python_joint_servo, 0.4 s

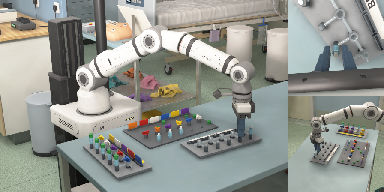R joints -15 54 54 0 71 145, 748 185 915, 1 0 -100, -77 64 -1, 22. Torso joints 445. Base. Camera 1713 -1031 1604, -74 59 -34, 63 77 -3
arm.servo_j([-0.263, 0.948, 0.942, -0.003, 1.244, 2.530])
arm.gripper.move(0.022)
torso.move(0.445)
base.move(0.000, 0.000, 0.000)

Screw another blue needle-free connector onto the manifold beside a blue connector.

arm.servo_j([-0.264, 0.951, 0.936, -0.006, 1.251, 1.802])
